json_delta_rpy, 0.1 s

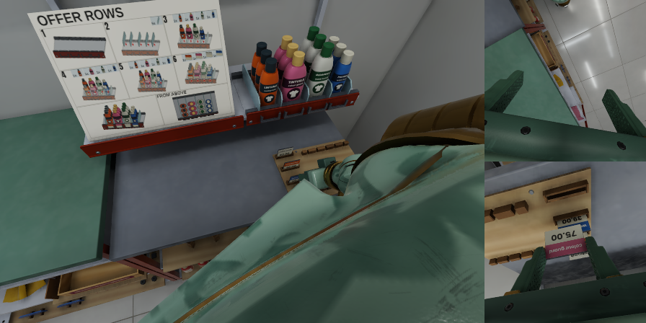R 195 -412 901, 48 -23 -85, 44 90 1, 55. L 324 380 1350, 1 0 -100, -43 90 0, 110. Base. Head -41 56. Camera 90 -46 1455, 42 -36 -83, -66 -75 0

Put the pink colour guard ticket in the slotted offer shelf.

{"right": {"position": {"x": 17.7, "y": -11.5, "z": 14.4}, "grip": 0.41}}
